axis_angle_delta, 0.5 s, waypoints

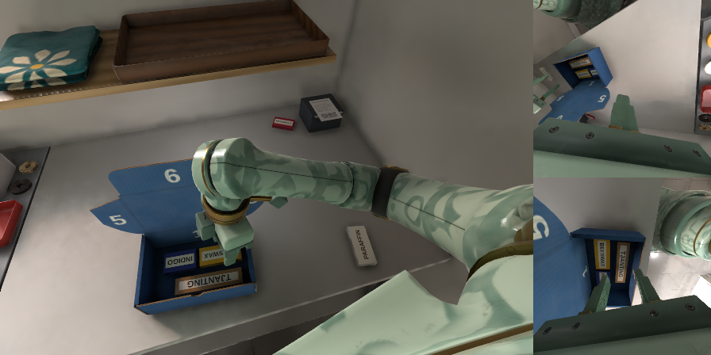R 352 -61 159, -1 17 -99, -100 0 1, 44. L 468 291 257, 9 -45 -89, 74 63 -25, 0. Base. Camera 136 -37 622, 55 -29 -78, -47 -88 0

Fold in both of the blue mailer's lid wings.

right position: -0.1 0.1 0.0; rotation: -0.86 -0.43 -0.27 0.1
left position: -0.1 0.1 0.0; rotation: -0.81 -0.57 0.17 0.1; gripper: 0.0
base: -2.7 5.5 -12.0
